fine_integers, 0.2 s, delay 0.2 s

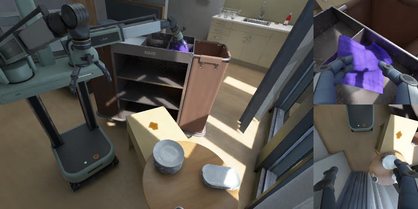R 547 66 1232, 0 0 -100, 0 100 0, 126, tips 0 -75 146, 12 74 147, -12 74 147. L 256 963 1132, 5 63 -77, 97 -21 -11, 56, tips 0 37 145, 12 -36 146, -12 -36 146. Camera 1126 -104 1594, -56 52 -64, 65 76 6
54744,6583,123151,-2,31415,-9,12610,0,-7487,14559,1152,7361,14675,-1151,7361,14675,25631,96269,113214,-20225,-15766,-6215,5610,0,3726,14533,1152,-3595,14621,-1151,-3595,14621

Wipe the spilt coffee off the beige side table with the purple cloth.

54735,6575,123152,-2,31418,4,12610,0,-7487,14559,1151,7360,14675,-1152,7360,14675,25698,97207,108695,-20203,-15714,-6177,5630,0,3756,14537,1151,-3630,14625,-1152,-3630,14625
